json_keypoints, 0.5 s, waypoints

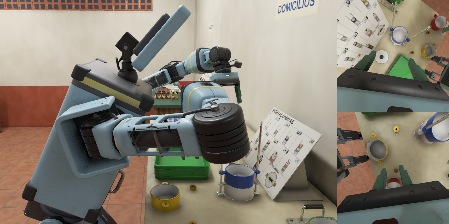R 319 -112 216, -1 12 -99, 100 4 -1, 34. L 521 149 339, 13 -41 -90, -95 -30 0, 90. Base. Camera 189 -928 580, 7 97 -25, 100 -7 0
{"right": {"points": [320.5, -127.1, 335.2, 291.8, -113.6, 216.4, 346.2, -111.3, 215.9]}, "left": {"points": [505.4, 197.7, 447.8, 468.2, 131.8, 339.6, 573.1, 165.4, 339.1]}, "base": [0.0, 0.0, 0.000]}

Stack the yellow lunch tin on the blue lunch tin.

{"right": {"points": [286.9, -50.0, 225.5, 258.8, -51.3, 105.7, 313.2, -48.2, 105.3]}, "left": {"points": [517.2, 175.1, 474.1, 462.8, 111.3, 372.1, 573.0, 111.8, 372.6]}, "base": [-0.1, 0.0, 0.000]}
